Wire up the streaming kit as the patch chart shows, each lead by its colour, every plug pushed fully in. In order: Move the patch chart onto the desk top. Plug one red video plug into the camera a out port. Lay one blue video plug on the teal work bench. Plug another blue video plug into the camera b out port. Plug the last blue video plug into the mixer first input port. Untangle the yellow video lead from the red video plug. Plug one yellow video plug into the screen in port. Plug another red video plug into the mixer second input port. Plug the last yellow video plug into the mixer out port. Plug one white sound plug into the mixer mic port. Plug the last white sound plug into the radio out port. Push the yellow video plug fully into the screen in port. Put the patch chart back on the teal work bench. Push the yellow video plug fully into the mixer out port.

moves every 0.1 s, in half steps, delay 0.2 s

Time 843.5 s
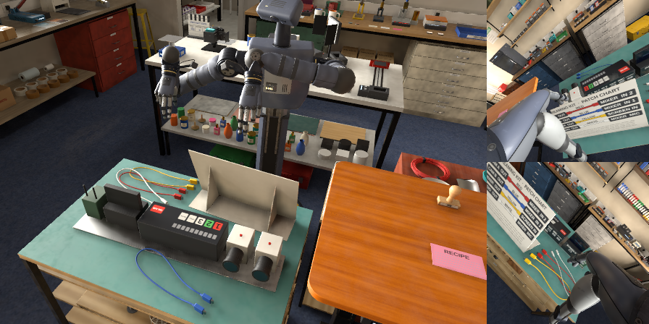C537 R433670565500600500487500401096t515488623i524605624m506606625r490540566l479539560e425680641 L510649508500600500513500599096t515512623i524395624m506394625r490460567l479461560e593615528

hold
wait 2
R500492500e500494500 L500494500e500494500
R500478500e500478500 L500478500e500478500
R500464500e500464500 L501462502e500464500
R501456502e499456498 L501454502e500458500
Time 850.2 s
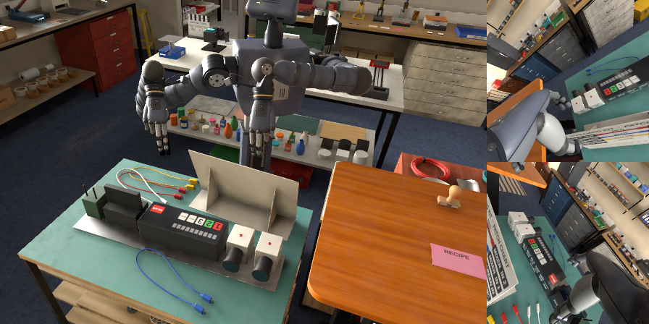C537 R440657492500600500516500401096t515488623i524605624m506606625r490540566l479539560e410668562 L519644469510598516511483598068t515495624i524414626m506411625r490460567l479461560e597604502

L454574521516524507500t500497500i500503500m500505500
L466576505505514511500t500501500m500501500
L484564504499506509500t500493499i500505499m500505499r500500498l500500499
L497546508t500498500i500501500m500502500r500500499
L502524506499500503500t500493499i500503499m500504499r500500499
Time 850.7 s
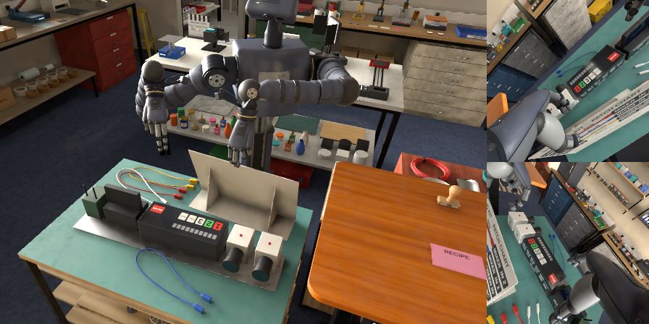C537 R440657492500600500516500401096t515488623i524605624m506606625r490540566l479539560e410668562 L506662477515595529538468587047t515485624i524423626m506422625r490460567l479461560e589612500

Lt500501500i500498500m500499500r500500501
Li500498500l500500501
Lt500503501
hold
hold
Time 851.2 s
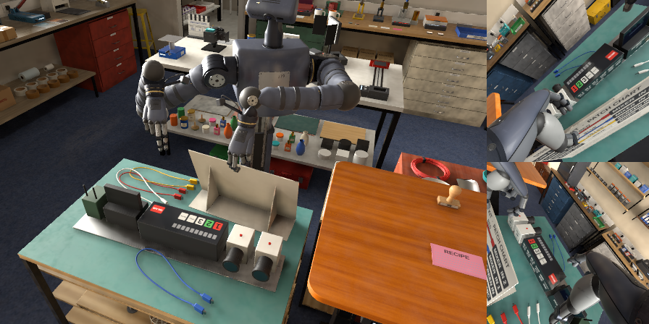C537 R440657492500600500516500401096t515488623i524605624m506606625r490540566l479539560e410668562 L506669479513595528539469587042t515481624i524424625m506424625r490460566l479461559e590616499

L502514506t500494500i500505500m500504500
L504530509
L505538511t500494500
L507540512t500495500i500505500m501504500e508514499
L506536510t500496500i500505500m501504500
L504530509t500496500
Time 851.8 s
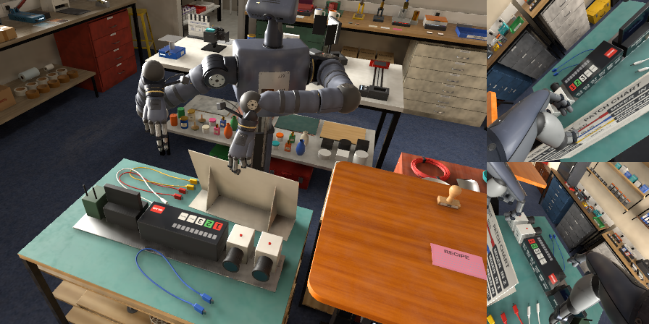C537 R440657492500600500516500401096t515488623i524605624m506606625r490540566l479539560e410668562 L506674480513595528539469587035t515477624i524429625m506427625r490460567l479461560e591619499

L502518506t500496500i500505500m500504501
Lt500495500i500505500m500504501
Lt500495500i500505500m500505500
Lt500496500i500505500m500506500
Lt500495500i500505500m500506500
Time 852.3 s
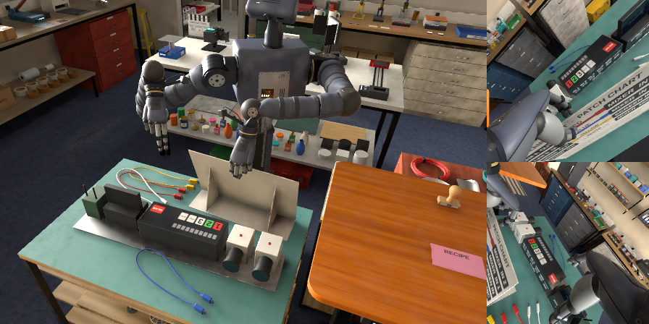C537 R440657492500600500516500401096t515488623i524605624m506606625r490540566l479539560e410668562 L507681482513595528539469587022t515471625i524436625m507433626r490460567l479461560e592621499

Lt500495500i500505500m500505500
Lt499495500i500505500m500506500
Lt499495500i500505500m500506500
Lt500500499i500505500m500506500
Li500505500m500506500
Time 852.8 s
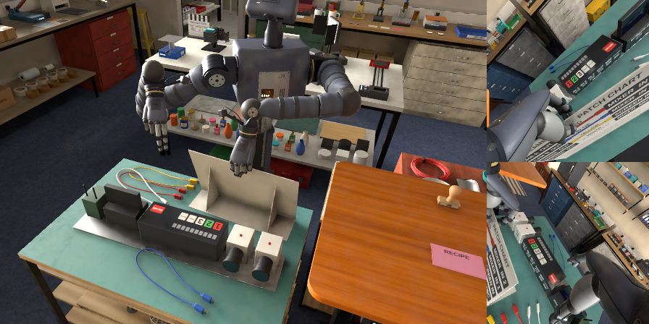C537 R440657493500600500516500401096t515488623i524605624m506606625r490540566l479539560e410668562 L507681482513595528539469587008t515465625i524443625m507441626r490460567l479461560e592621499

Lt500494498i499502499m499502499r500500499l500500499
Lt501483495i498505497m499505496r500500497l500500498
Lt503472489i497510494m499509493l500500497
Lt504467484i496515492m499513491r500500497l501500497
Lt504470485m499514492r500500497
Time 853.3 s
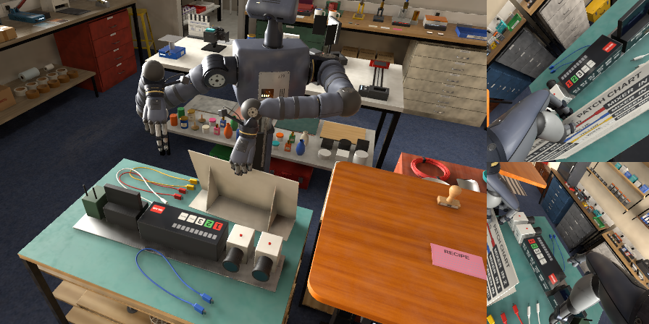C537 R440657492500600500516500401096t515488623i524605624m506606625r490540566l479539560e410668562 L507681482513595528539469587001t515464624i524448625m506448625r490460566l479461559e592621499

L500496500i498516492r500500497l501499498
L500476500i502517492r500500497l500500498
L502452499500498500500r500500497l500500498
L500428496500492500500l500500498
L500412489500486500500t503470485i499516492m502511494r500499497l500499498
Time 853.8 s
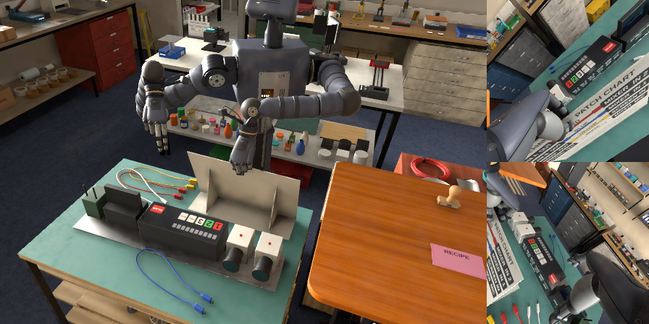C537 R440657492500600500516500401096t515488623i524605624m506606625r490540566l479539560e410668562 L507679482513595528539469587000t513460623i517447624m502448624r491460561l479460555e592620499

L498404484500478500500e486444508
L497402477500472500500e480426515
L498402475500470500500t503470485i501517492r499499499l500499498e478420520
L499402477502470499500e475428523
L497402477500470500500e473426528
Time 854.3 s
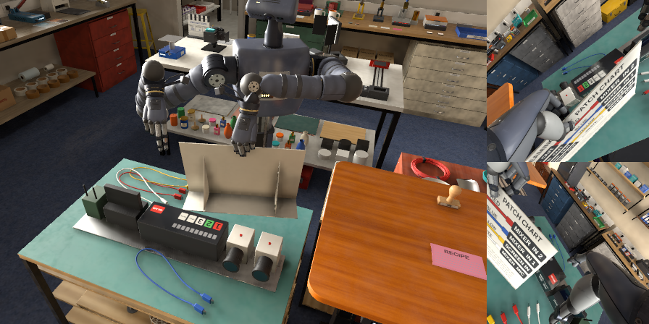C537 R440657492500600500516500401096t515488623i524605624m506606625r490540566l479539560e410668562 L507656478507595529524470592000t514460624i517447624m502450623r491459558l479459553e589606501

L497402477500470500500t498469484i494514493m503509494r500499499e467432531
L502404478500470500500i493510495m503511493e465444530
L506410478500470500500e463446532
L514418477500470500500i497512494m501513492r500499499e470452532
L523426478500472500500e478466524
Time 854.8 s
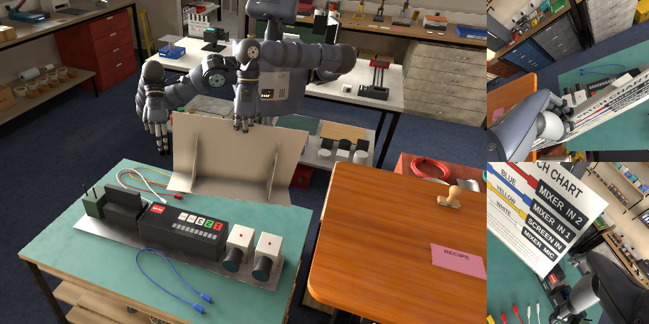C537 R440657492500600500516500401096t515488623i524605624m506606625r490540566l479539560e410668562 L506629472499595531497469595000t515461624i524449624m504448624r490458556l478459551e581588508

L538438476500474500500i497513494m499511494e491478515
L548452474501476502500e506484508
L562464472503476501500e523488504
L574474474503478501500e537490500
L584486474503478501500t502469484i496510495
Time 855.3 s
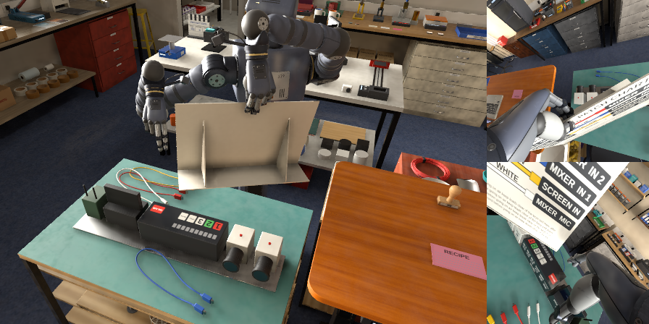C537 R440657493500600500516500401096t515488623i524605624m506606625r490540566l479539560e410668562 L512612466491595530474469591000t515460624i525449624m508448624r490457556l478459551e578579514

L592494476503480501500
L598498475503480501500
L598500475503480501500
L595500474503480501500e560502504
L595500474503480501500e552500507
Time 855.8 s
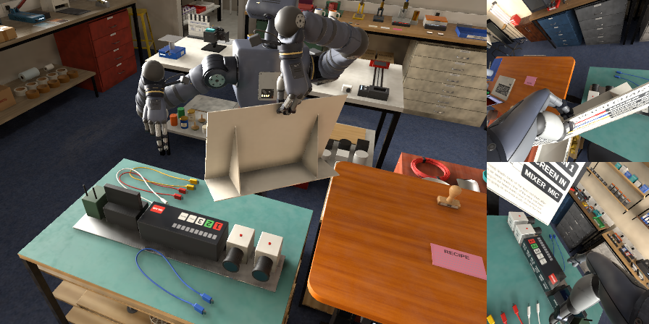C537 R440657492500600500516500401096t515488623i524605624m506606625r490540566l479539560e410668562 L536607457483594529455466582000t514460624i524449624m509447624r490457556l478459551e593578513

L596498476501480502500t503469484
L596498476501480502500
L598498475503480501500
L598500475503480501500
L596500476503480501500t504469484m496513493
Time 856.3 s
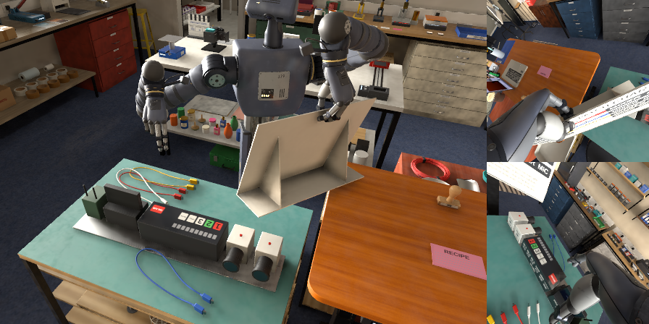C537 R440657492500600500516500401096t515488623i524605624m506606625r490540566l479539560e410668562 L562607450475593527440464572000t514460624i524449624m509447624r490457556l478459551e608580514

L595500474503480501500e524506505
L595498474503480501500e515506505
L596496476501480502500e511508500
L594500477503480501500e500512496
L590500478502482499500t505468483
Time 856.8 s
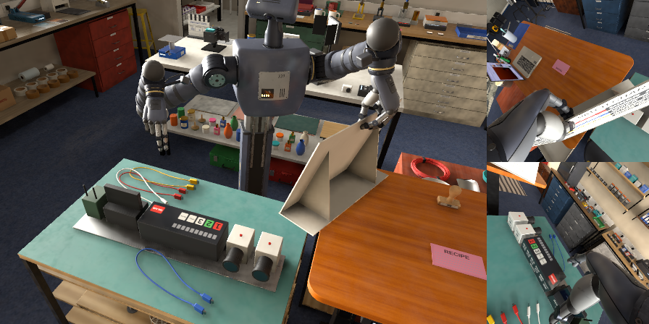C537 R440657492500600500516500401096t515488623i524605624m506606625r490540566l479539560e410668563 L589608442469592524428461558000t515460624i524449624m509447624r490457556l478459551e616582515

L570508482502486499500
L549518487500490500500
L526526494500494500500
L511528500
L503518501
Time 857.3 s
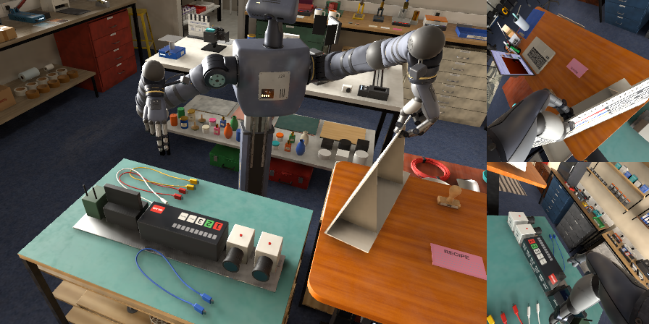C537 R440657492500600500516500401096t515488623i524605624m506606625r490540566l479539560e410668562 L610610436465591520421460546000t515460624i524449624m509447624r490457556l478459551e615586512

hold
hold
L498496501
hold
hold
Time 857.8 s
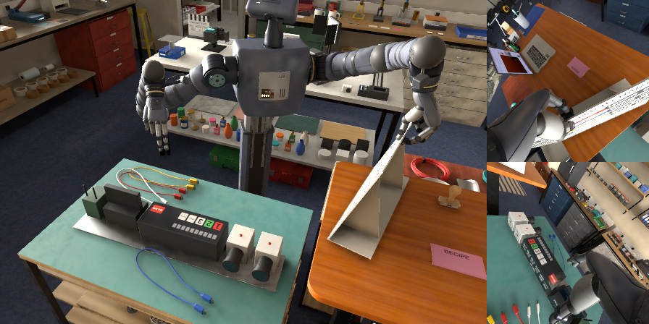C537 R440657492500600500516500401096t515488623i524605624m506606625r490540566l479539560e410668562 L612614436465591520420460545000t515460624i524449624m509447624r490457556l478459551e619588513

L501502502
L501508502t506468483m496514493
L500510500
L500508500
L501504502
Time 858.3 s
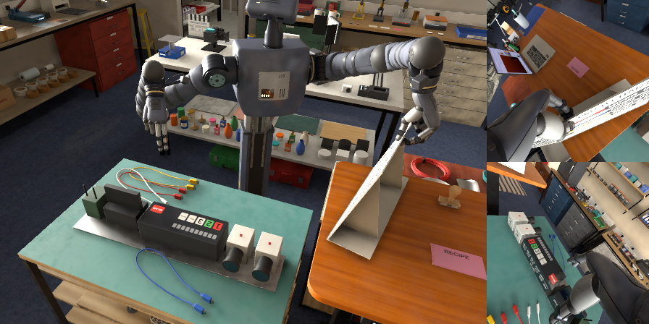C537 R440657492500600500516500401096t515488623i524605624m506606625r490540566l479539560e410668562 L612615436465591520420460545000t515460624i524449624m509447624r490457556l478459551e620588513

L501504502
Li497510495m496514492
hold
hold
L500498500i497510496m498513494
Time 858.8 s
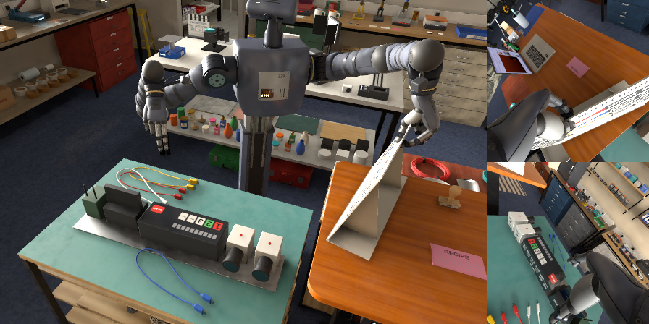C537 R440657492500600500516500401096t515488623i524605624m506606625r490540566l479539560e410668562 L612616436465592520420460545000t516460624i524449624m509447624r490457556l478459551e621589513

hold
L501498502
Li497512495m504510495
R502506499501500497500t500506501i500490501m500493500 L501498502t503480491i498508497m503507497
R506526498500502489500t500512501i500485501m500488500e509512527 Lt500497499i499502499m500501499
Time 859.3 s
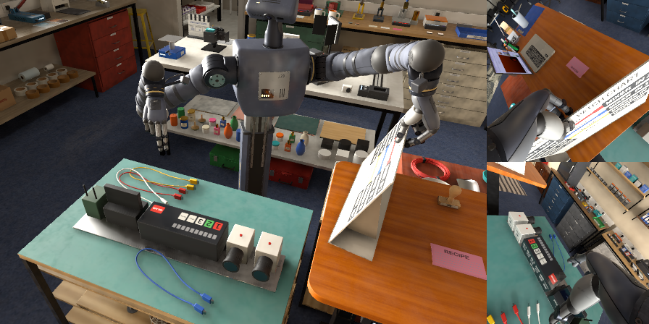C537 R440657492500600500516500401096t515488623i524605624m506606625r490540566l479539560e410668562 L612616435465591520420459545000t515460624i524447625m501448624r490457556l478459551e620589513

R510550498501504480500i500486500m500488500e520528548 Lt499502500i500499500m497500500
R512572497502506473500t500513500i500489500m500488500e537550554 Lt499502500i500498500m497498500
R513588499500508468500t500513500i500488500m500488500 Lt500503500i500496500m498497500
R512598504501512465500t500514500i500487500m500488500 Lt500506500i500493500m499493500r500501501l500501501
R509604511501518465500t500513500i500488500m500488500 Lt500515500i500485500m501483500r500501502l501503503
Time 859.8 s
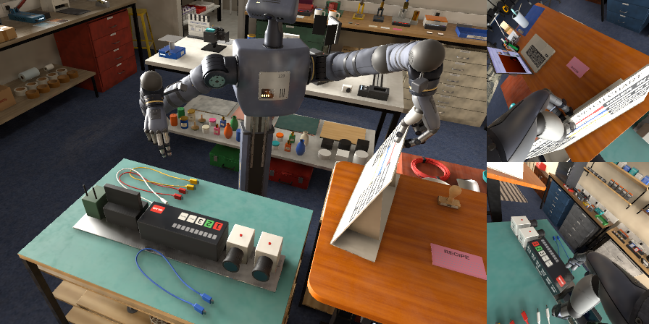C537 R442665492511599501514499401078t515499624i524590625m506595625r490540566l479539560e414674571 L612616435465591520420460545001t515462624i524446625m501446625r490457556l478459551e620589513

R504606520500524468500t500511500i500488500m500488500 Lt500518500i500483500m504476499r500502506l500502505
R499604530499528472500t500510500i500495500m500488500 L501498502498500496500i500485500m506480499r500501504
R492600538500530478500t500509500i500495500m500495500 L501492502494500492500m504492500l500500503
R488598544501530482500t500502500i500497500m500495500e593512579 L499486503490500487500m503501500r500502503l500499503
R486596549501532487500t500503500m500497500e566484588 L500480500491498482500m501503501r500502503
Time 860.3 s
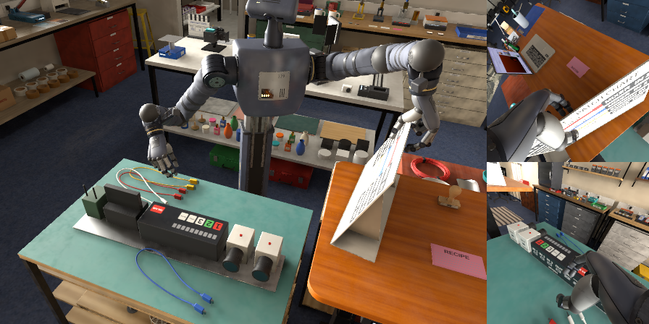C537 R446693495542591496497497400041t515518624i524572625m506576625r490540566l479539560e440691590 L612616436465592520420460545035t515478624i524430625m502426625r490459560l478461554e621589513

R484592545500530489500t500504499i500497499m500496499e537464584 L500478500490498480500r500501503l500500503
R485584532500520494500t500501500i500499500m500498500e512462562 L496478502490500480500r500500502
R492574518500512496500t500505499i500497499m500497499l500500499e495470536 L494478502488500481500m500501500l501500501
R497558508t500499500i500501500m501500500l500499500e484478519 L493482503487500479500r500499501l501500501
R499540503i500501500m500501500l500499500e482484509 L491482504488500477500r500499501
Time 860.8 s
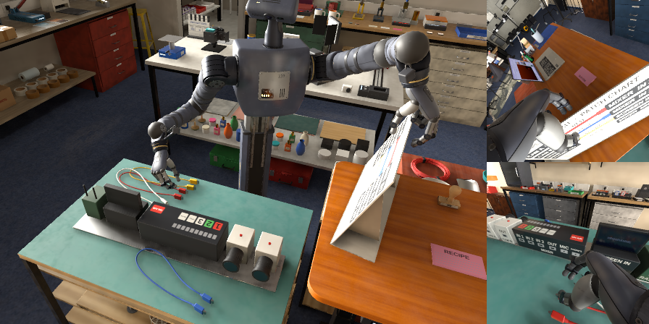C537 R442721506552584482468500405027t515526624i524567625m506568625r490540566l479539560e455687611 L612611436481598511415478547044t515483624i524424625m506423625r490461564l478461559e622584516

Rt500498501l500500501e491492504 L488482507488500477500
R500504500 L482484509488500477500
L477486514490500480500
L463488521492500486500
L440492533495500493500
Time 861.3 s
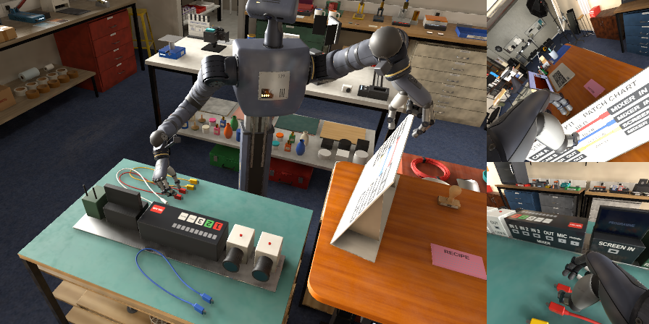C537 R442730507552583482466500406028t515525624i524568625m506569625r490540566l479539560e452684613 L610606437502600499413503549044t515483624i524424625m506424625r490460566l479461560e623579520

L420498541499502498500e473468513
L415506541500504500500e467464515
L419516535499508498500e471470514
L429530522497514499500e480482508
L443548508498522501500e494498500
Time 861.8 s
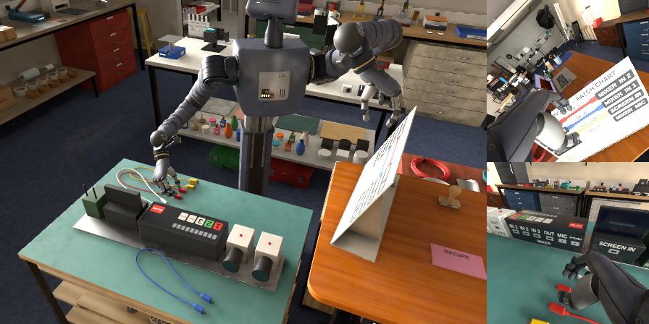C537 R442730507552583481466500406028t515525625i524568625m506569625r490540566l479539560e452684613 L593605446509599494414511549044t515483624i524424625m506424625r490460566l479461560e618573523

L453564496497528499500
L459572489495532498500
L460576486494534500500
L460578486494536500500
L459578484493536499500
